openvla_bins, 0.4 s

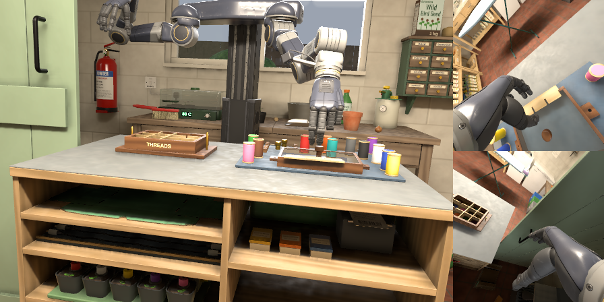R -392 -440 1356, -5 98 18, -36 15 -92, 96, tips 15 -12 123, 21 106 124, 4 106 125, -13 107 122, -28 104 102. L 221 -40 921, 1 90 43, 22 -42 88, 46, tips 15 -16 125, 24 -77 126, 6 -77 125, -10 -40 66, -22 -39 60. Base. Camera 1115, 5 -98 -18

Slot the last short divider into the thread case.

128 128 128 128 128 128 255 128 128 128 128 128 128 128 128 128 128 128 128 128 128 128 126 152 132 129 125 127 111 128 126 128 128 129 128 129 129 128 128 128 128 128 128 128 128 128 128
